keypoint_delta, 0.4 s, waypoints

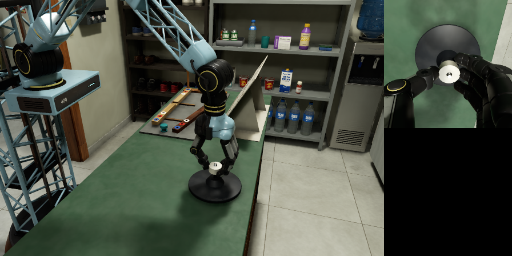R 68 491 729, 3 100 0, 94 -3 -33, 33, tips 0 -27 175, 30 20 177, 0 29 179, -30 23 177. Base. Camera 574, 0 45 89, 100 0 0

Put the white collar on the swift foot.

R500510499515499495487499505t500506498i500500500m500492498r500500500 B500500500
